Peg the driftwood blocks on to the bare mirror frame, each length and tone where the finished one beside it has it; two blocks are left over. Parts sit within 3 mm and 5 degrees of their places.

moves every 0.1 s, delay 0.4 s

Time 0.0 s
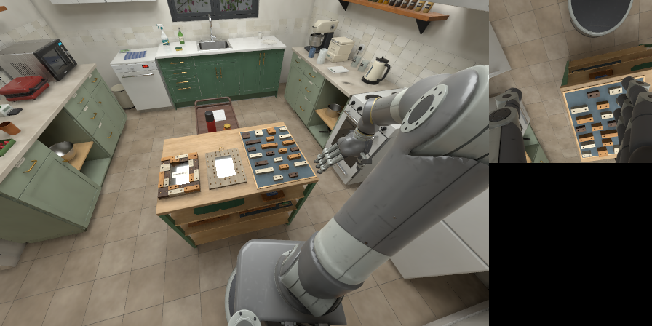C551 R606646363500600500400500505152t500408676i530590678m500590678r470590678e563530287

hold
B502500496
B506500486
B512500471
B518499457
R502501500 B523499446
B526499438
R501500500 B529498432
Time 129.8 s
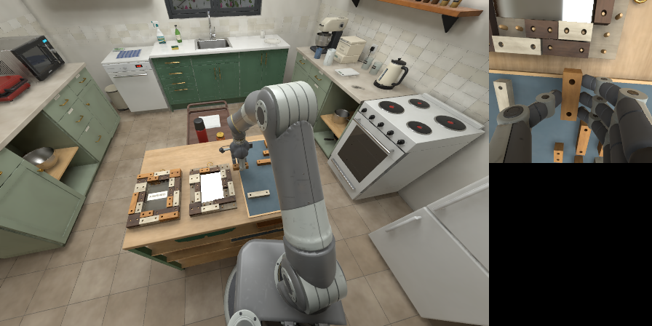C551 R487681393501600497479503598024t500476676i530524678m500523678r470522679e515551324

R446500505
R446501505
R447502504501501501500
R452503504
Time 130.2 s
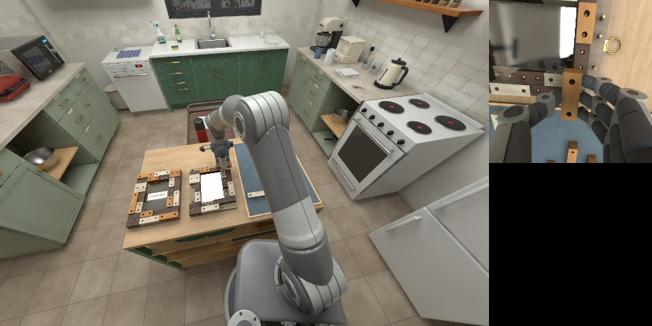C551 R463681396501600497479503598024t500476676i530524678m500523678r470522679e503559326

R459504504
R470507503
R481509502
R491506501
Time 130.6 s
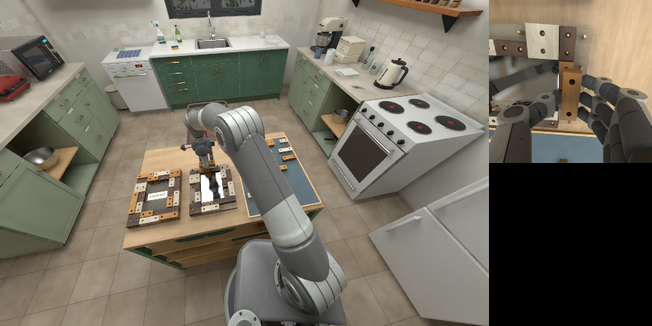C551 R440681398501600498480502598024t500476676i530524678m500523678r470522679e491571328

hold
hold
hold
R501501500501499500500
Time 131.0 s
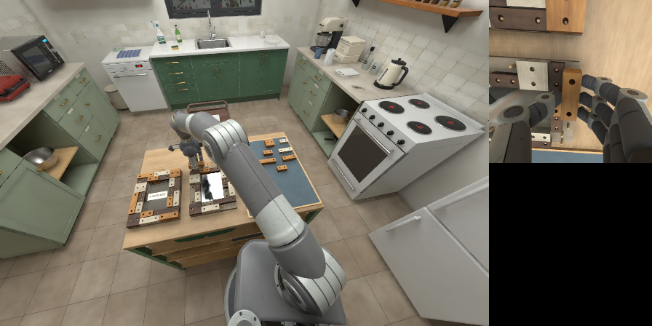C551 R428685399501600498480502598024t500476676i530524678m500523678r470522679e485579329

R501502500501498499500
R501505500501498499500
R501507500
R501508499
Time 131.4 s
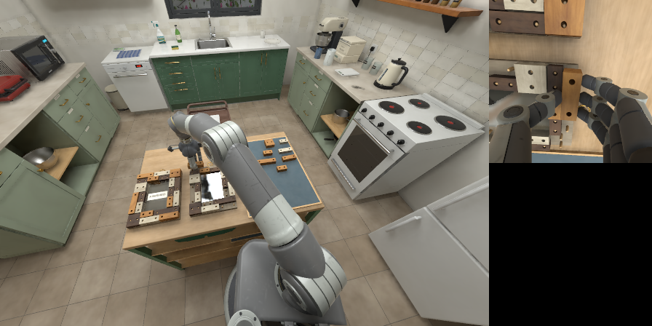C551 R428685399500600498479502598024t500476676i530524678m500523678r470522679e485578329

R501508499
R500508499
R500507500
R500504500
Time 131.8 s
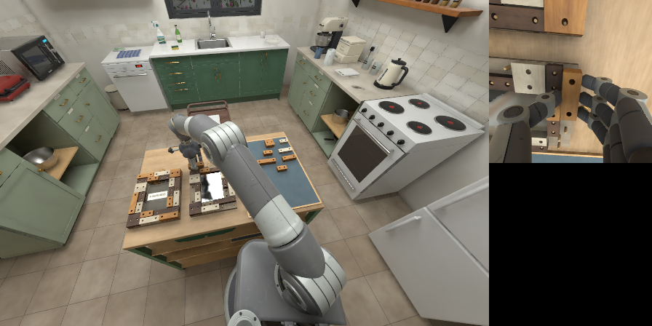C551 R428687399501600500477501597024t500476676i530524678m500523678r470522679e485579329

Rm500495498
hold
hold
Rt500504499i500498499m500498499r500497499
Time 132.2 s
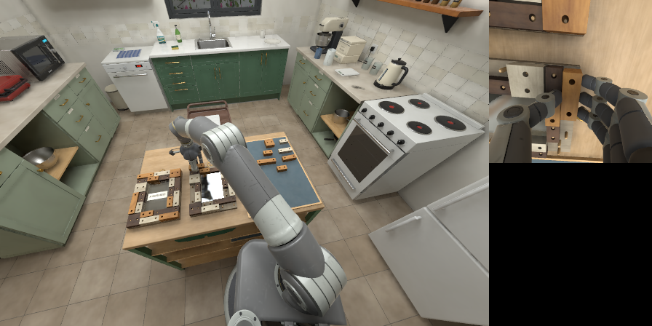C551 R428691399501600500477501597024t500476676i530524678m500523678r470522679e485580330

R500500500t500501500i500500501m500500501r500500501
R500499500t500498500i500502500m500502500r500502500
R500497500t500497500i500503500m500503500r500503500
R501493500t500496499i500504499m500504499r500504499
R502487500500499500500t500492500i500507500m500508500r500509500
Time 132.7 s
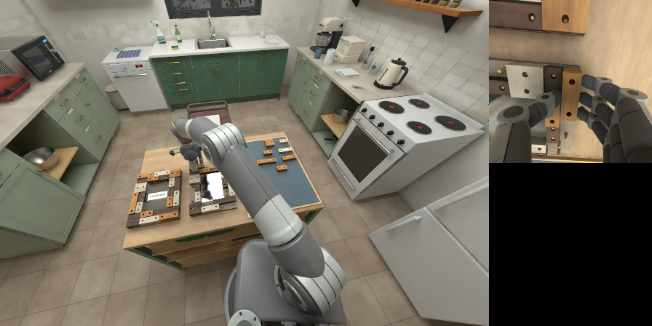C551 R428691399501600499477501597025t500475676i530524678m500523678r470522679e485580330

R509483504500494500500t500485500i500515500m500515500r500516499
R518482509501488500500t500478500i500521500m500521500r500521499
R532486515501485500500t500480500i500519500m500519500r500519499
R544491520501483500500i500512500
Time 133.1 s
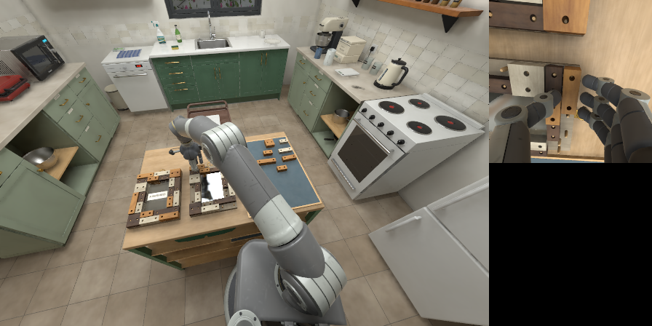C551 R428688399501600500477501597033t500471676i530528678m500528678r470527679e485579329

R551497524501483500500
R551499524500483500500
R550499524500483500500
R549499524501483500500
